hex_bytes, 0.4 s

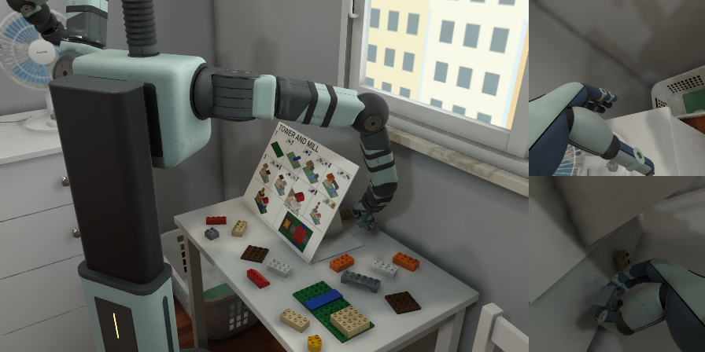R 301 759 1241, 33 92 21, -49 -2 87, 26, tips 13 19 104, 20 58 105, 6 58 105, -8 34 52. L -562 325 1426, 0 100 0, -41 0 -91, 81, tips 13 10 103, 18 -89 104, 3 -90 105, -11 -90 102. Base. Camera 792, -1 43 90, 100 1 0

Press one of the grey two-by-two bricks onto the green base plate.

80237E7028D98A3AD8DB98008008008027F37FF8008008008008017F08068057FD800800800000800800800800800800800800800800800800800800800
